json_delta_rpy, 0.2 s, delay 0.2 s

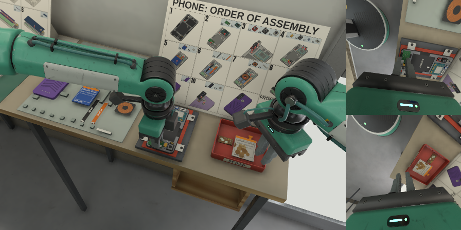R 401 -394 110, 0 0 -100, 92 39 0, 13. L 475 -155 41, 0 0 -100, 96 -29 0, 12. Camera 97 -178 594, 64 -2 -77, 2 -100 5

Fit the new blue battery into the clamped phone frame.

{"left": {"position": {"x": 12.9, "y": 17.3, "z": 4.6}, "rotation": {"roll": 0.0, "pitch": 0.0, "yaw": 7.2}, "grip": 0.48}}
